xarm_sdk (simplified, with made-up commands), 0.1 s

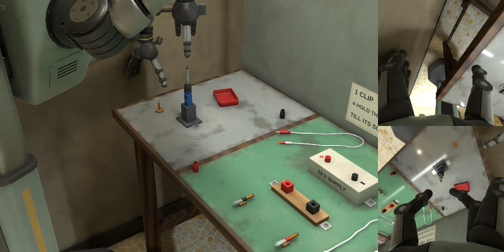R 468 -154 1037, 0 0 -100, 77 63 1, 34, tips 0 -27 145, 23 99 132, 0 25 146, -23 99 132. L 567 108 823, 0 0 -100, 0 -100 0, 126, tips 0 76 145, 23 -74 147, 0 -74 147, -23 -74 147. Camera -519 -926 1571, 66 52 -54, 60 -80 -3
right.set_servo_cartesian([467.6, -154.4, 1036.8, 179.6, 0.0, 129.3])
right.set_gripper_position(231)
right.move_thumb(0.0, -27.1, 144.6)
right.move_index(23.0, 98.9, 132.4)
right.move_middle(0.0, 24.9, 146.4)
right.move_ring(-23.0, 98.9, 132.4)
left.set_servo_cartesian([566.7, 108.2, 823.2, -179.9, 0.1, 0.0])
left.set_gripper_position(850)
left.move_thumb(0.0, 75.8, 144.9)
left.move_index(23.0, -74.1, 146.5)
left.move_middle(0.0, -74.1, 146.5)
left.move_ring(-23.0, -74.1, 146.5)

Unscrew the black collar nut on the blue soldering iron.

right.set_servo_cartesian([467.6, -154.3, 1035.0, 179.6, 0.0, 129.4])
right.set_gripper_position(222)
right.move_thumb(0.0, -26.5, 144.5)
right.move_index(23.0, 102.9, 129.4)
right.move_middle(0.0, 23.9, 146.4)
right.move_ring(-23.0, 102.9, 129.4)
left.set_servo_cartesian([566.7, 108.0, 823.2, -180.0, 0.0, 0.0])
